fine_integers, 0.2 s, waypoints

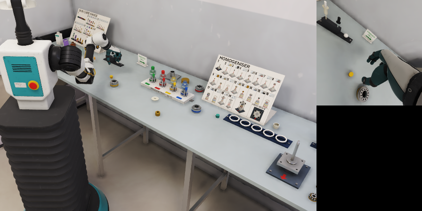R 629 -288 135, 0 0 -100, 71 -71 0, 52, tips 15 13 124, 24 80 125, 6 80 125, -10 40 66, -21 39 59. Base. Camera -1261 -578 1017, 84 -1 -55, 0 -100 2
62893,-28809,13503,-29000,-12037,17,5205,1529,1313,12422,2398,7997,12500,583,8041,12507,-955,4043,6625,-2119,3886,5941,0,0,0

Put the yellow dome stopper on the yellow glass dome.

63354,-26469,8320,-28976,-12043,-34,5193,1527,1327,12423,2328,8060,12483,578,8108,12511,-959,4009,6580,-2097,3890,5952,1,13,1
